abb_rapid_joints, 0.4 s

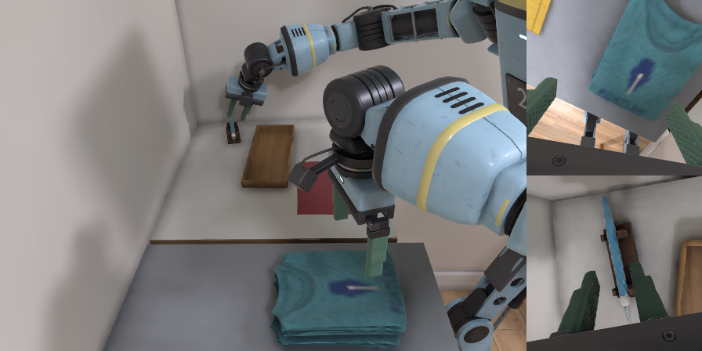R joints 70 64 -58 63 -126 61 -79, 546 -675 79, 32 -37 -87, -93 7 -37, 32. L joints 108 26 -84 96 -90 95 -109, 484 92 229, 0 0 -100, 0 -100 0, 110. Torso joints 468. Base. Camera 678 525 656, -13 -82 -56, -97 21 -8
T_ROB_R: MoveAbsJ [70.3,64.4,-57.6,62.9,-126.0,60.7,-78.8], vmax, fine, tool0;
T_ROB_R: g_MoveTo 32.0;
T_ROB_L: MoveAbsJ [108.0,25.8,-84.3,96.4,-89.9,95.5,-109.5], vmax, fine, tool0;
T_ROB_L: g_MoveTo 110.0;
Set_torso [468.0];
Set_base [0.0,0.0,0.0];

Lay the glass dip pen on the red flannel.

T_ROB_R: MoveAbsJ [70.2,61.1,-57.8,56.1,-126.2,57.6,-81.0], vmax, fine, tool0;
T_ROB_L: MoveAbsJ [108.0,25.8,-84.3,96.3,-89.9,95.5,-109.5], vmax, fine, tool0;
Set_base [0.0,0.1,0.0];
